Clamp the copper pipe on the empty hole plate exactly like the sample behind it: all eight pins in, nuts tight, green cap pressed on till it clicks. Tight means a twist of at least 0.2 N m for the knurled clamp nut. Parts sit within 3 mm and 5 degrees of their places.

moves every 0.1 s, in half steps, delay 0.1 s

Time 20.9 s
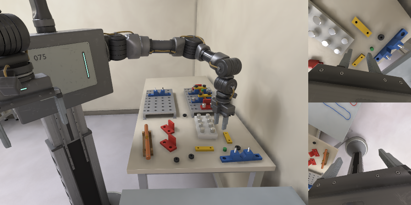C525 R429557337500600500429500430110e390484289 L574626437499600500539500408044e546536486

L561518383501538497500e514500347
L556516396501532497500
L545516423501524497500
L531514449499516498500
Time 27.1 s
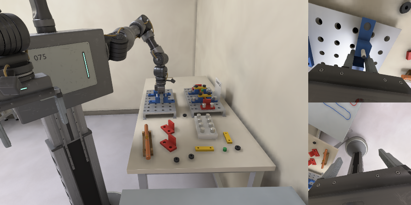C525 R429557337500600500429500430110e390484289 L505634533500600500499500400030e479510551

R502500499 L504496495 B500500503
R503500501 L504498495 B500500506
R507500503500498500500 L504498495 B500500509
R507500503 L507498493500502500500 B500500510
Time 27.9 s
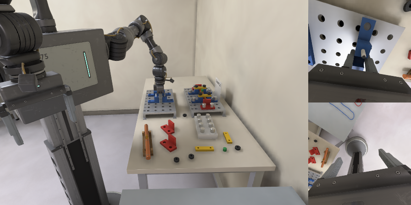C525 R434557339500600500432500426110e398484290 L503634535500600500500500400030e477511553

R504500502 L522498476500508500500 B500500519
R504500502 L527498472500508500500 B500500521
R504500502500498500500 L526498471502508499500 B500500523
R504500502 L528498470500508500500e527512494 B500500524
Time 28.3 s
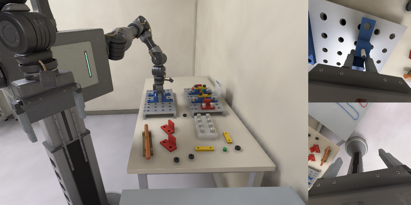C525 R441557342500600500438500421110e406484291 L502634536500600500501500400030e475512557

R503500501 L531498467500508500500e526516495 B500500524
L536496464499508498500 B500500525
R500500500 L535496465499510498500 B500500525
L536498464500510500500 B500500525
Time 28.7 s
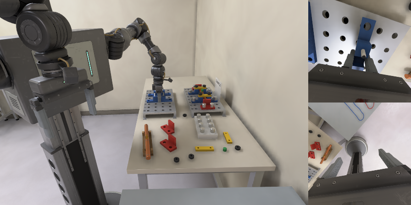C525 R447557346500600500445500417110e417484293 L500634537500600500502500400030e472515561

L537498461500510500500 B500500524
L537498461500510500500 B500500523
L535496462500510500500 B500500524
L535498465500510500500 B500500523
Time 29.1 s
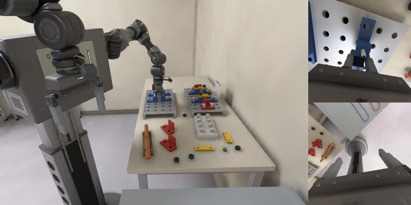C525 R452557349500600500450500413110e426484295 L500634537500600500502500400030e470517564

R496500498 L533498466500508500500 B500500521
R495500496 L535498465500508500500 B500500520
L533496466500508500500 B500500519
R497500495 L531496470500508500500 B500500517
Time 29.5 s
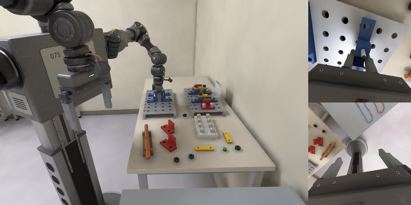C525 R458557353500600500456500410110e434484296 L501634537500600500502500400030e470520567

R495500496500502500500 L527498472502508499500 B500500514
R494498494 L526498473502508499500 B500500512
R494498494500502500500 L522496476500506500500 B500500510
R494500494500502500500 L518496481500504500500 B500500509
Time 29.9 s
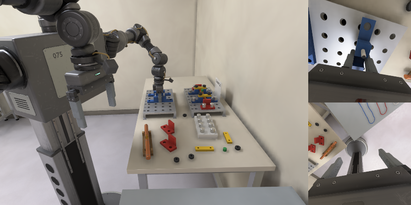C525 R460557355500600500459500409110e439484298 L502634536500600500501500400030e470523568

R494502494 L515498483500504500500 B500500507
R494500494500502500500 L511498488500504500500
R493500493 L511496488
R493500493500504500500 L509496489500502500500
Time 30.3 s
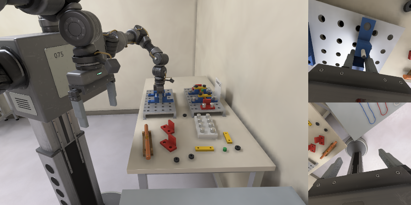C525 R461557356500600500460500408110e441484298 L503634535500600500500500400030e471525569

R494500494 L506498491500502500500
L502498496
hold
hold
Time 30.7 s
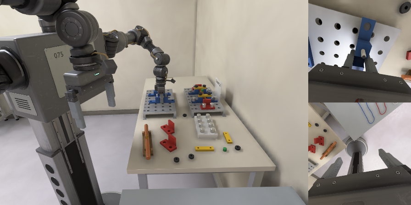C525 R460557355500600500458500409110e440484297 L505634533500600500499500400030e472526568

L490506514
L482514527
L476518533
L479516530
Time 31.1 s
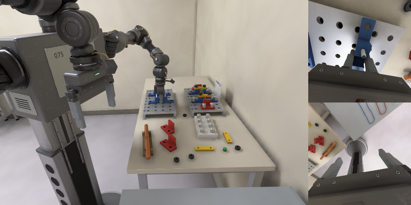C525 R460557355500600500458500409110e440484297 L504636535500600500499500400030e471525568

L486510519
hold
L500498500
hold
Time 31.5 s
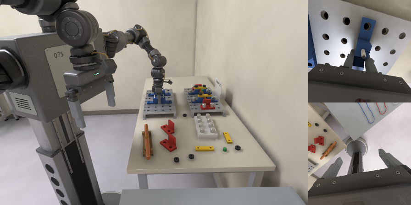C525 R460556355500600500458500409110e440484297 L500639540500600500499500400030e469524569

hold
hold
hold
L497498499
hold
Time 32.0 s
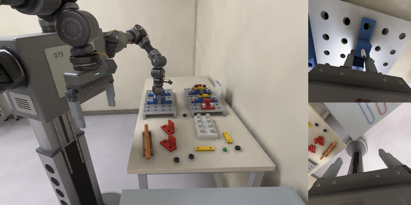C525 R460557355500600500458500409110e440484297 L500639540500600500499500400030e469524569

L497496499
hold
hold
hold
L500504500
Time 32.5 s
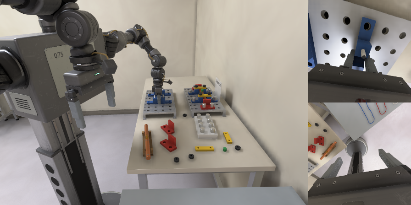C525 R460557355500600500458500409110e440484297 L500639540500600500499500400030e469524569

L500510500
hold
hold
hold
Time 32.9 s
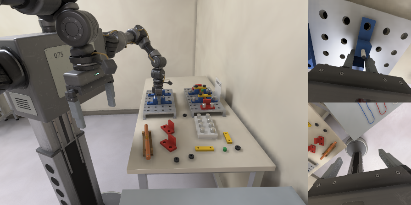C525 R460557355500600500458500409110e440484297 L500640540500600500499500400030e470525569

L500498500
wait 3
L499500498500500500514
L499500498500500500508
hold
hold
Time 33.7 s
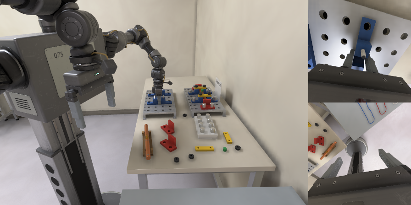C525 R460557355500600500458500409110e440484297 L500640540500600500499500400039e470525569

L500498500
L498486501
L498468501
L498450501
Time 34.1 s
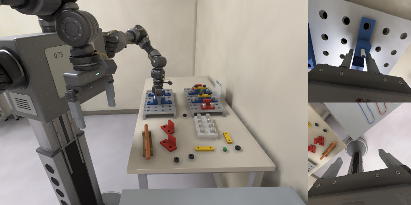C525 R460557355500600500458500409110e440484297 L500639540500600500499500400038e470524569

L499440498500500500488
L502434489500490500500
L507434474500476500500
L515448442500454500500
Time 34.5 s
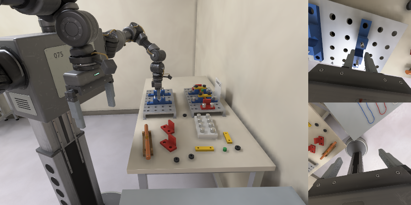C525 R459557355500600500458500409110e440484297 L500628539500600500501500400026e464520571

L523472411500436500500
L526496394500420500500
L526510399501410502500
L522518406499404503500
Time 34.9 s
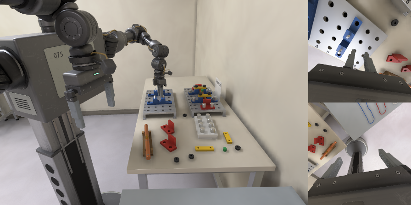C525 R459557355500600500458500409110e440484297 L504621524501600500541500409026e473524568

L520522417500406500500
L516524420500404500500
L518524419500402500500
L521526412500402500500e583542433
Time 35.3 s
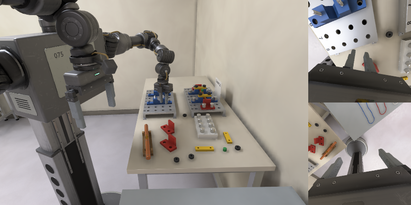C525 R460557355500600500458500409110e440484297 L508624508500600500585500447026e490534559

L524528405500406500500e585538422
L525530400500412500500e588528408
L525534392500422500500e589522395
L521526412500442500500e572504409
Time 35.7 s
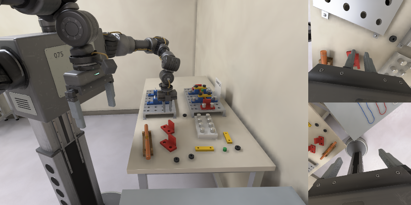C525 R460557355500600500458500409110e440484297 L513631487500600500598500519026e507542543

L515518435500462500500e547506433
L507508467500482500500e523502466
hold
L500500500
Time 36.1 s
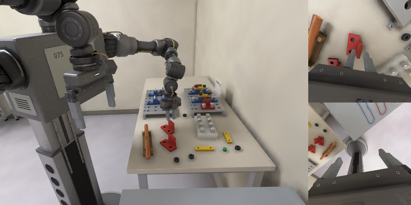C525 R460557354500600500458500409110e440484297 L516635473500600501588500547026e518543528

hold
hold
hold
L500510500500498500500
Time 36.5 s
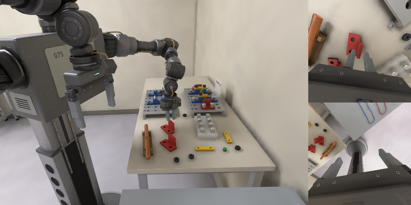C525 R460557355500600500458500409110e440484297 L516635473500600500588500547026e519543528

L498524501
L498540501
L500546500499500498500
L500542500
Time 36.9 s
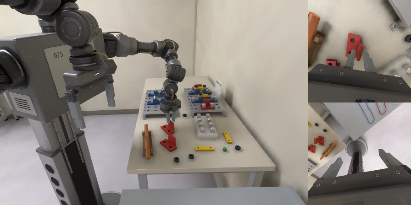C525 R459557355500600500458500409110e440484297 L516640473500600500588500548026e518546528

L500530500
L500516500
hold
hold
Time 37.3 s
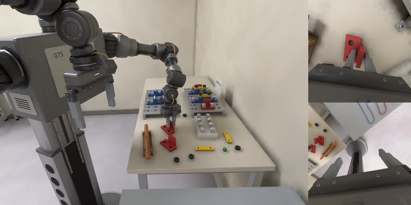C525 R460557355500600500458500409110e440484297 L516646473500600500588500548026e518550527

L500498500500500500474
hold
hold
hold
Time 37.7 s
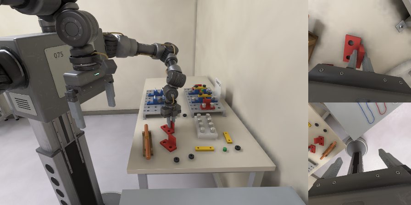C525 R460557355500600500458500409110e440484297 L516646473500600500588500548016e518550527

hold
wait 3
L499480503500504500500
L503456508500510500500
L509424525500518500500
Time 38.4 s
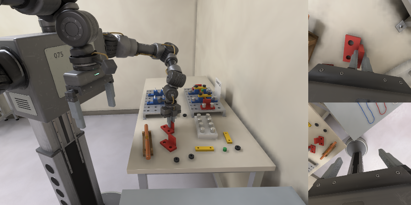C525 R460557355500600500458500409110e440484297 L516645473500600500588500547011e518549527

L514404551500526500500
L521404582500534500500
L526416608500542500500
L526436627500548500500
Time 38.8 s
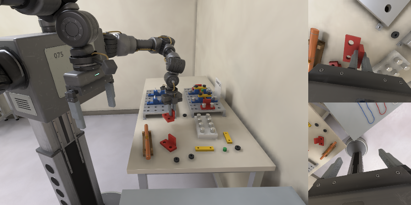C525 R460557354500600500458500409110e440484297 L519628482500600500595500531011e512538538

L523452633500554500500
L517464638501562502500
L512472641502570499500
L501480643502576499500
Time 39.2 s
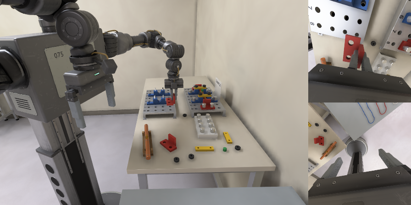C525 R460557355500600500458500409110e440484297 L524617509500600499600500493011e493531557

L492486644502578499500
L482492644500580500500e414490540
L475494644500582500500e416480532
L466496637500578500500e427464524
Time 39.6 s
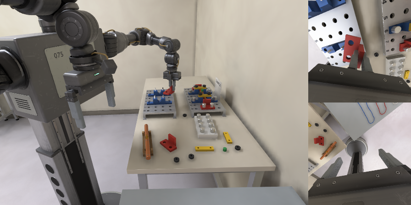C525 R460557355500600500458500409110e440484297 L523614539500600500582500442011e474527568

L460494639502574499500e434454517
L453494636502566499500
L447498633502562499500
L443516624502554499500
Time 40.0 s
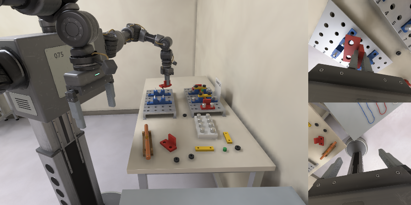C525 R460557355500600500458500409110e440484297 L515614567499600500543500410011e460520571

L440542616502548499500
L450572588500538500500
L463590560500532500500
L479584530503524501500e529534497
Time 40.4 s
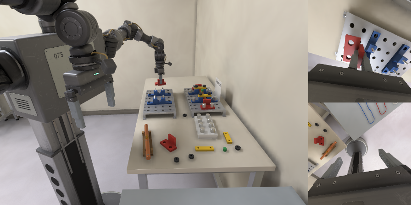C525 R459556355500600500458500409110e440484297 L504622591500600499511499401011e456517572

L491560511503514501500e521526498
L499530498502506499500e515514497
Le506504498
L499498498
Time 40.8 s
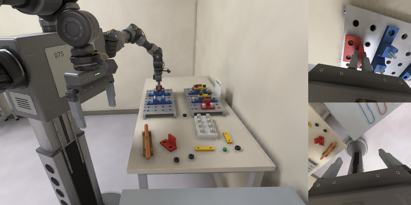C525 R460557355500600500458500409110e440484297 L501635595500600500499500400011e461523571

hold
hold
hold
hold
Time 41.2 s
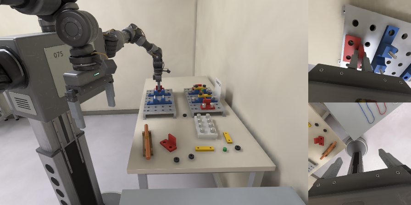C525 R459557355500600500458500409110e440484297 L501635595500600500499500400011e461522571

L502500496
hold
hold
hold
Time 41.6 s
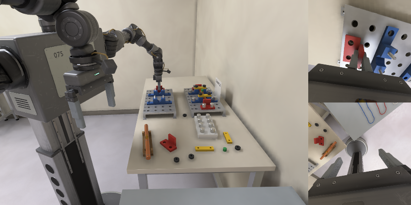C525 R460557355500600500458500409110e440484297 L501635594500600500499500400011e461523571

L500504500500502500500
L500508500
L499506498
hold
hold
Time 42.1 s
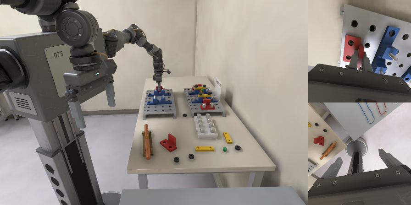C525 R460557355500600500458500409110e440484297 L501636595500600500498500400011e462523571

hold
L500502500500500500514
L500502500500500500508
hold
hold
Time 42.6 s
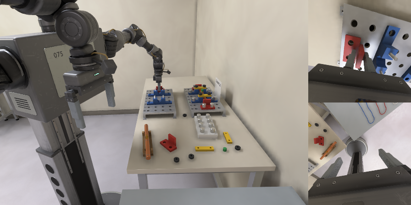C525 R459557355500600500458500409110e440484297 L501637594500600500498500400025e462523571

hold
hold
L500496500
L500480500
L500462500
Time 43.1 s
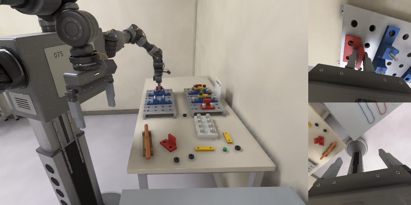C525 R460557355500600500458500409110e440484297 L501637594500600500498500400019e462523571

L499446498
L497436492500500500506e467478505
L501436466500504500500
L506444433498508501500
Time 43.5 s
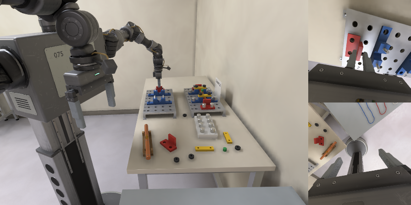C525 R460557355500600500458500409110e440484297 L501627594500600500498500400019e457519572

L509460398498512501500
L512476372500514500500
L512488358500518500500e504504499
L512496355498520501500e527514497
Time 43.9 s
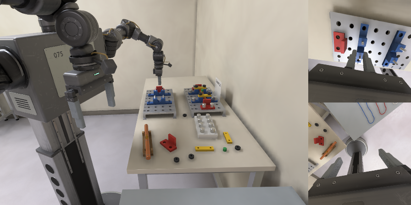C525 R459557355500600500458500409110e440484297 L503618576500600500490500400026e452514572

L514502354498524501500e544522495
L513508352498526501500
L514510354498528501500
L512512355498530501500
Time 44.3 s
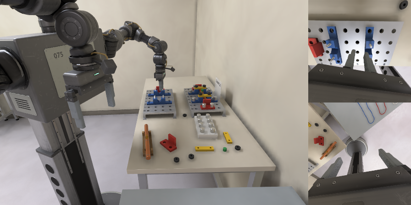C525 R459557355500600500458500409110e440484297 L505618546500600500474500403025e459518571

L514514354500532500500
L512514355500534500500
L512516355498534501500
L512516358498532501500
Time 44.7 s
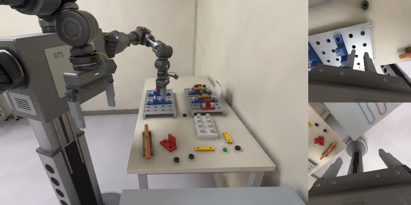C525 R459557355500600500458500409110e440484297 L508620516500600500453501411025e481528564

L512518355500532500500e632556396
L511518354500530500500e634530376
L513518357500528500500e627502358
L512520355500524500500e617486343
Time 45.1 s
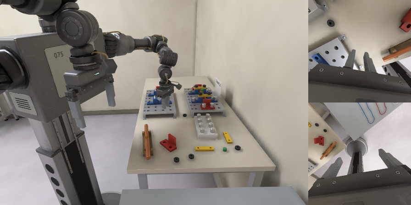C525 R460556355500600500458500409110e440484297 L510624487500600500435500424025e507539544

L512520358500520500500e598476337
L511522361500518500500e577484337
L511526368500516500500
L508528382498514501500
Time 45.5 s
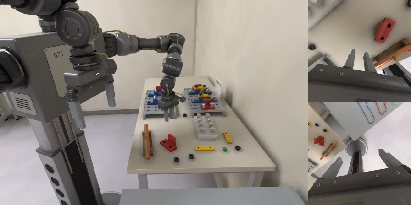C525 R460557354500600500458500409110e440484297 L513629458500600500424500435025e528536511

L506528412498510501500
L505526442497506499500
L502518474
L500508493
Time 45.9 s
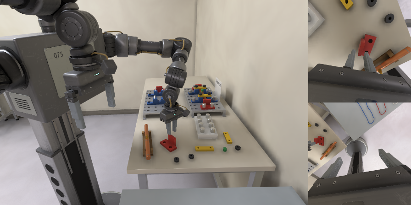C525 R460557354500600500458500409110e440484297 L515634440499600500420500441025e532540491

L500500500500500500500
hold
hold
L501510502
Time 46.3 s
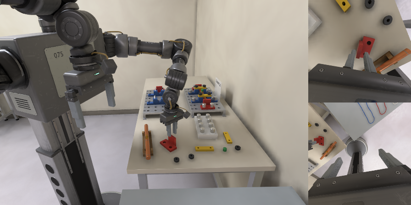C525 R460557355500600500458500409110e440484297 L515635438500600500419500441025e532541490

L499524503
L499540503500502500500
L498546501
L501542502
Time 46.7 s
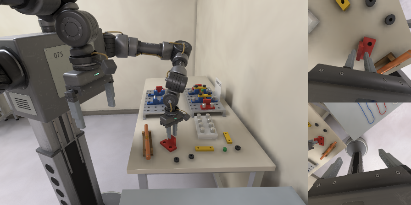C525 R459557355500600500458500409110e440484297 L515640438500600500419500442025e532544490

L500532500
L500516500
hold
hold
